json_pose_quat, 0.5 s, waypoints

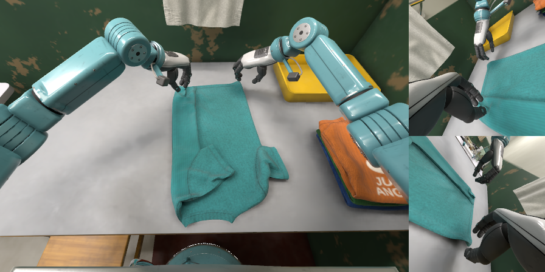R 698 -150 61, 29 -1 -96, 28 96 8, 37, tips 15 21 124, 21 73 125, 4 73 125. L 628 74 90, 10 -1 -100, -78 63 -8, 12, tips 15 -33 124, 21 -60 126, 4 -60 125. Base. Head 0 56. Camera 181 0 471, 56 0 -83, 0 -100 0
{"right": {"position": [0.698, -0.150, 0.061], "rotation": [0.143, 0.147, 0.979, 0.018], "gripper": 0.037, "thumb": [0.015, 0.021, 0.124], "index": [0.021, 0.073, 0.125], "middle": [0.004, 0.073, 0.125]}, "left": {"position": [0.628, 0.074, 0.090], "rotation": [0.043, -0.431, 0.901, -0.025], "gripper": 0.012, "thumb": [0.015, -0.033, 0.124], "index": [0.021, -0.060, 0.126], "middle": [0.004, -0.060, 0.125]}, "base": [0.000, 0.000, 0.000], "head": [0.000, 0.980]}

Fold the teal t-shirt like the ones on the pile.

{"right": {"position": [0.704, -0.141, 0.056], "rotation": [0.137, 0.127, 0.982, 0.018], "gripper": 0.038}, "left": {"position": [0.499, -0.022, 0.101], "rotation": [0.001, -0.268, 0.963, -0.002], "thumb": [0.015, -0.032, 0.124], "index": [0.021, -0.061, 0.125], "middle": [0.004, -0.061, 0.125]}, "head": [0.001, 0.978]}
